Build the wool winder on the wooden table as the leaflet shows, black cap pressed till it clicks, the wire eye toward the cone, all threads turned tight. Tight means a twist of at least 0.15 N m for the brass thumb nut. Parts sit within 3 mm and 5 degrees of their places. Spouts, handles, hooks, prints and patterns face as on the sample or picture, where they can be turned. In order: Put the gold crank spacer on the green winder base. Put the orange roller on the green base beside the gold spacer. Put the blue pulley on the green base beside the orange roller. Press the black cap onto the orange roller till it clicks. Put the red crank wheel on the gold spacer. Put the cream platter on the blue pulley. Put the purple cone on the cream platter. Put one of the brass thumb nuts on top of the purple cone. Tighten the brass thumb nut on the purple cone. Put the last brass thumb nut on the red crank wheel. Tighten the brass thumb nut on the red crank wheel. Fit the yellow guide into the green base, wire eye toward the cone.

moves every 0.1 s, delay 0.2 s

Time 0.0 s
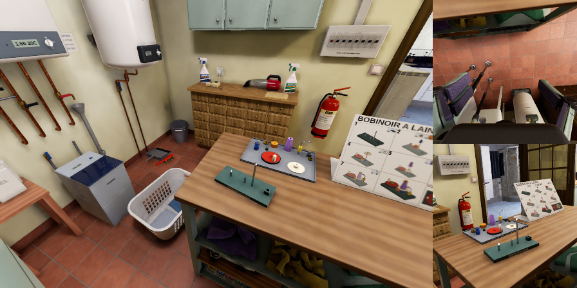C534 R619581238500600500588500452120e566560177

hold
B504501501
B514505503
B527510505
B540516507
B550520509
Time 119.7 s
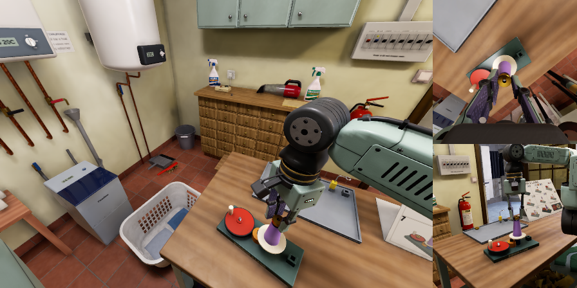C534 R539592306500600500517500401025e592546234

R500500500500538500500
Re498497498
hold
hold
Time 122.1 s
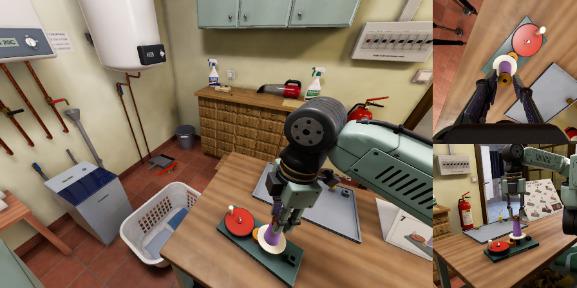C534 R539592306500600500482500598033e597556241

R499500500500439500500e500498498
R500500500500438500500e500499499
R500500499500438500500e501502501
R500500500500447500489e501503502
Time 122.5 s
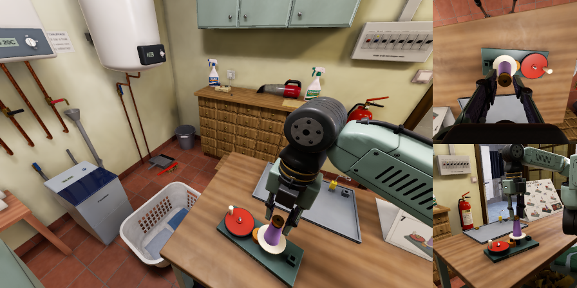C534 R539592306500600500407500538033e597556241

R500500500500488500500e496490493
R500500500500534500500e488472480
R500499500500556500500
R500500500500561500500e490480486
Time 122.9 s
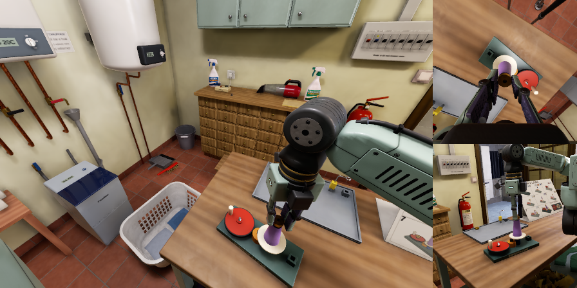C534 R539592306500600500400500509025e596555241

R500499500500563500500e496493495
R500499500500561500500e499498498
R501499500500561500500e500500499
R501499500500561500500e500500500
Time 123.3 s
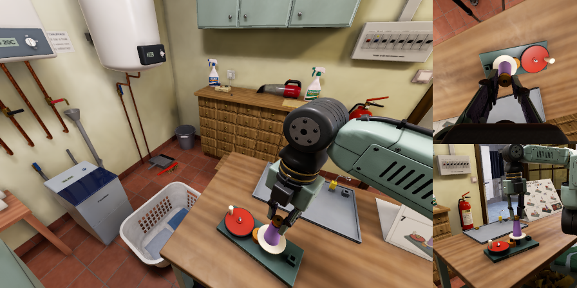C534 R539592306500600500453500588025e592546234

R501499500500562500500e500500500
R501499500500560500500e500500500
R501499500500546500500e500500500
R501499500500531500500e501503502
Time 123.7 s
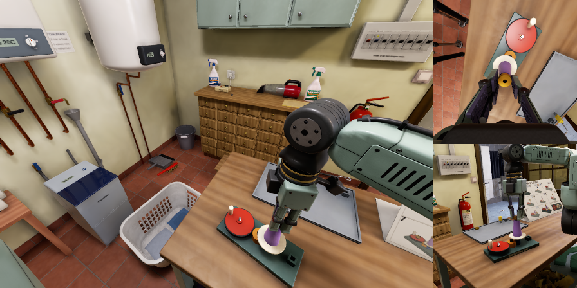C534 R539593306500600500537500593025e592546234

R501499500500522499500e501503503
R501499500500520499500
R501499500500520500500e498496498
R501499500500523500500e500499500
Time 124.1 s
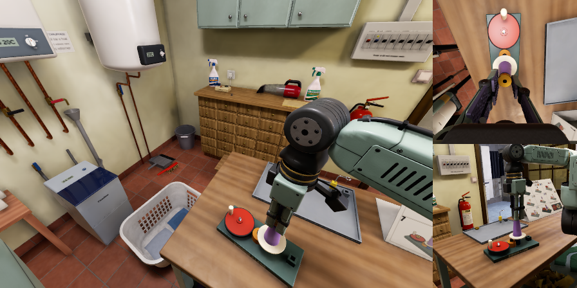C534 R539592306500600500570500572025e592546234

R501500500500537500500e500500500
R501500500500552500500e500501500
R501500500500561500500e500501500
R501499499499561500500e499499500
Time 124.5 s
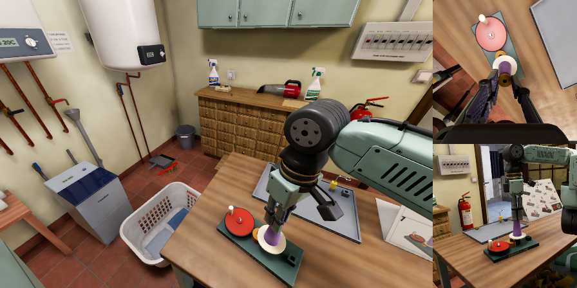C534 R539593306500600500593500537025e592546234

R501499499499560500500e500501501
R501500499500563500500e500501500
R501500499500561499500e499498499
R501500499499559499500e500499500
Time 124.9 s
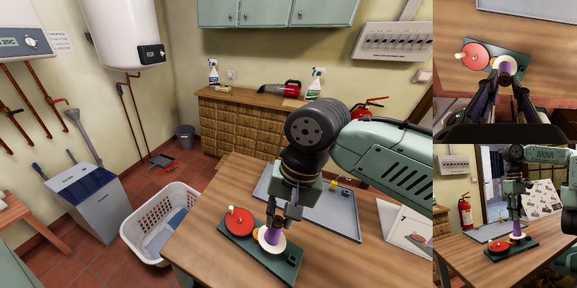C534 R539592306499600500587500451025e592546234

R501500499499546500500e502503502
R501500499500530500500
R501500499500522499500e498496497
R501500499500520499500e501502501
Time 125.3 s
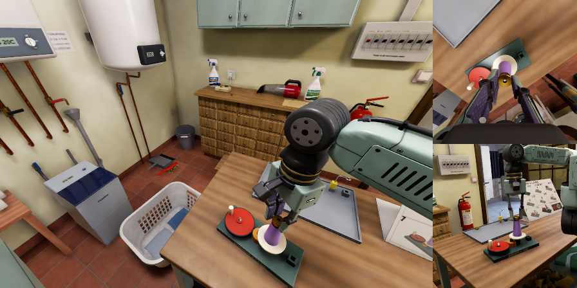C534 R539593306499600500532500405025e592546234

R501500499499520500500
R501500499499522500500e498496498
R500501499500535500500e497495497
R500502499500548499500e494490494
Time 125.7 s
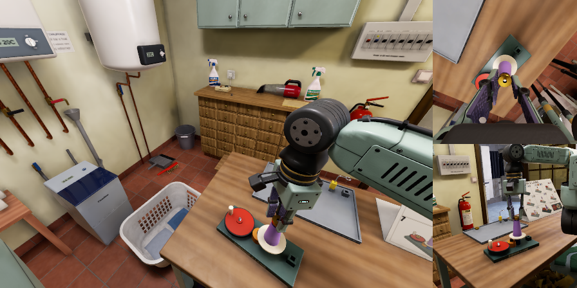C534 R539593306499600500497500400025e591545233

R500502499499537500500
R500502499499515500500e498497498
hold
hold
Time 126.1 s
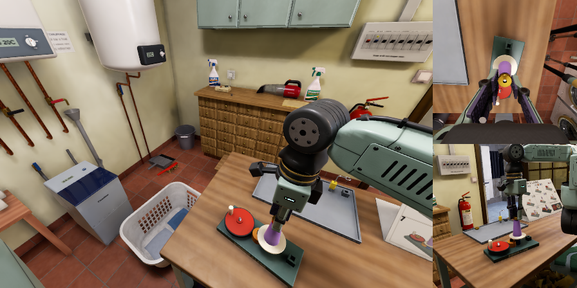C534 R539593306500600500452500412025e590542232

R500501498500475500510
R500500498500450500507
R500499499500439500500
R501499500500438500500e511525518
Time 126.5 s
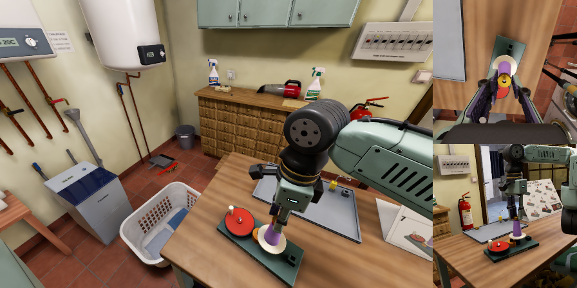C534 R539593306500600500473500404030e591545233

R501500500499437499500e504509509
R501500500500438499500e501503504
R500500501500439500500e499498500
R500500501500439500500e499497499
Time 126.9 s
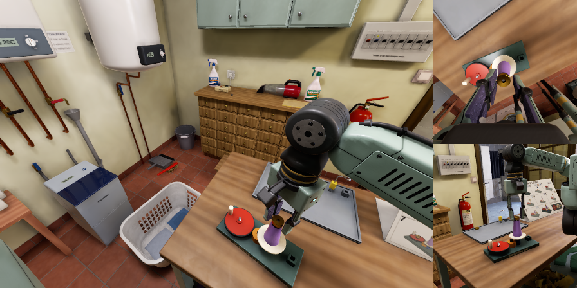C534 R539592306500600500559500419032e597556240

R500500500500437500500e500500501
R500500500500439500500e501503503
R500500501500438500500e499498500
R500500501500439500500e499498500
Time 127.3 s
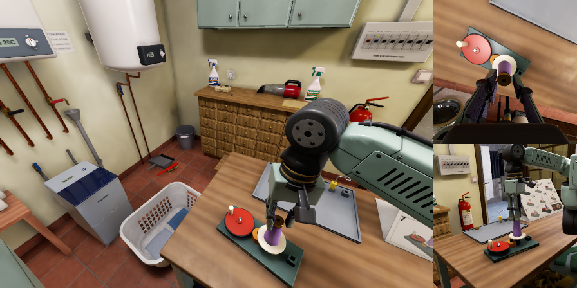C534 R539593306500600500600500495032e597556241

R500500500500438500500e500500501
R500500500500438500500e500499500
R499500500500439500500e499497499
R499500500500447500489e498495497
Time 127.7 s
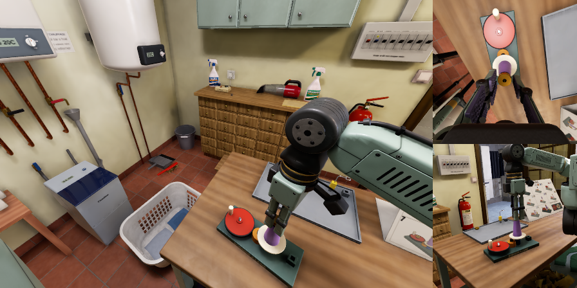C534 R539592306500600500566500575032e597557241

R500500500500489500500e493484489
R501500500500534500500e486470479
R501501500500557500500e487473481
R500503499500561500500e493487490
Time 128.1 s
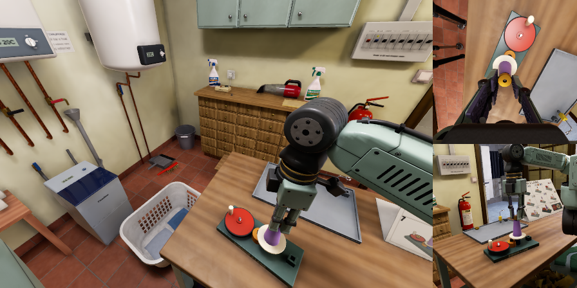C534 R539592306500600500540500592026e594549236

R500503499500563500500e499499498
R500503500500562500500e501502500
R500502500500561500500e500500499
R501502500500562500500e498497497
